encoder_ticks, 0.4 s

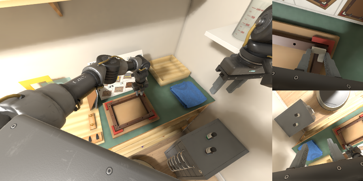R joints 132 24 -114 117 -68 32 157, 448 -170 462, 0 0 -100, -42 91 0, 50. L joints 72 6 -103 37 -67 0 -12, 622 179 62, 0 1 -100, 69 -72 -1, 34. Torso joints 838. Base. Head 20 52. Camera 119 26 767, 58 21 -79, 34 -94 0
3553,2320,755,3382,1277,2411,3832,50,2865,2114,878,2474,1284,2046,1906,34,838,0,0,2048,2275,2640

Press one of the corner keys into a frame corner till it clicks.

3553,2320,753,3379,1277,2412,3829,50,2862,2121,883,2492,1289,2036,1913,0,838,0,0,2048,2274,2640
